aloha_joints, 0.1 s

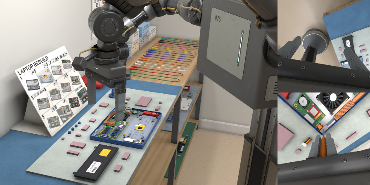R joints 15 89 -50 101 -56 -7 166, 289 -611 88, 0 1 -100, 92 40 1, 14. L joints 132 6 -138 100 -42 35 -159, 530 124 371, 0 0 -100, 34 -94 0, 110. Torso joints 842. Base. Camera 742 981 766, -31 -88 -37, -95 31 4
[2.311, 0.109, -2.404, 1.748, -0.741, 0.611, -2.782, 1.00, 0.264, 1.556, -0.867, 1.760, -0.974, -0.115, 2.892, 0.12, 0.842, 0.000, 0.000, 0.000]

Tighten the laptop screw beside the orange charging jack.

[2.310, 0.106, -2.404, 1.744, -0.742, 0.613, -2.782, 1.00, 0.263, 1.549, -0.868, 1.752, -0.974, -0.119, 2.890, 0.00, 0.842, 0.000, 0.000, 0.000]
